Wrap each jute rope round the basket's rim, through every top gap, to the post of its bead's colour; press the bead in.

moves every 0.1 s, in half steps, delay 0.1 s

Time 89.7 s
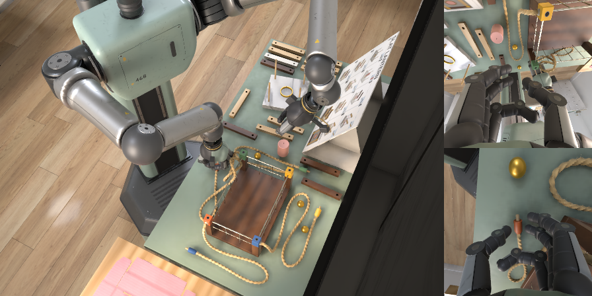C558 R471855452500600504600500492022t500479645i523524647m500519646r477479597e435739402 L526803454457589514445486418015t500516645i523481647m500484647r477522598e552713517

hold
Rt500499501
Rm500500501
Rt500499502
R498502501t500498502
Rm500501501
R498502501
hold
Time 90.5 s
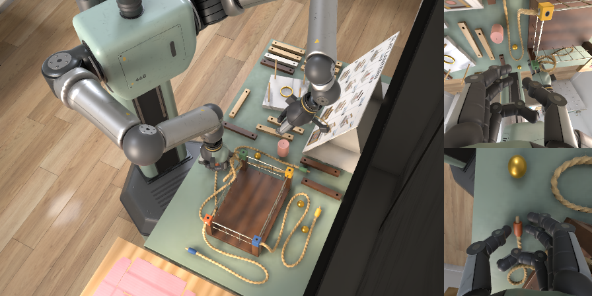C558 R472856452500600503600500492022t500479645i523524647m500519647r477479597e435740402 L526803454457589514445486418015t500516645i523481647m500484647r477522598e552713517

hold
Rt500508499m500492499
Rt500512498
Rt500512498
Rt500512497
hold
Rt500507498
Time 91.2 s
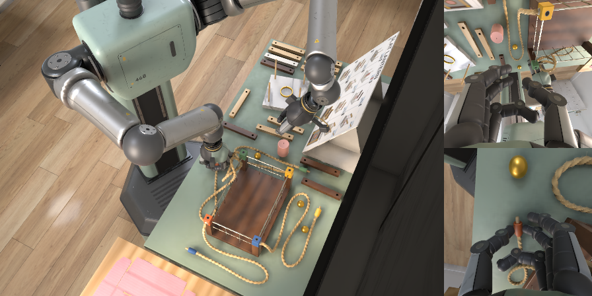C558 R471856452500600503600500492011t500486645i523524647m500515647r477479597e435740402 L526803455457589514445486418015t500516645i523481647m500484647r477522598e552713517

Rt500504498
Rt500501498
Rt500498498
R498502499t500496499
Rt500496499
Rt500497500
Rt500499501
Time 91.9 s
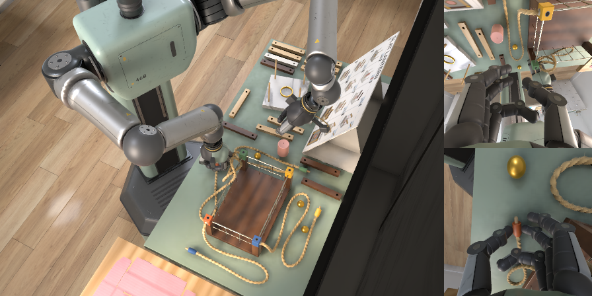C558 R472856452501600503600500492014t500482644i523524647m500513646r477479597e435740402 L526803455457589514445486418015t500516645i523481647m500484647r477522598e552713517

R496492501t500503502
R496480501t500505502
R496460499t500507501m500497499e492468498
R496442499t500509500e488454497
R498448499t500509498
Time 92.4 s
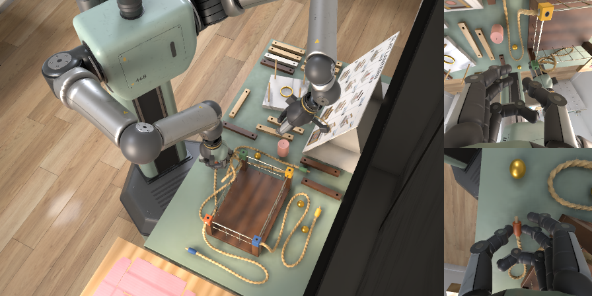C558 R471851451501600503600500492012t500484646i523524647m500513647r477479597e434737401 L526803454457589514445486418015t500516645i523481647m500484647r477522598e552713517

R498476499t500507497
Rt500503496
Rt500497497
hold
hold
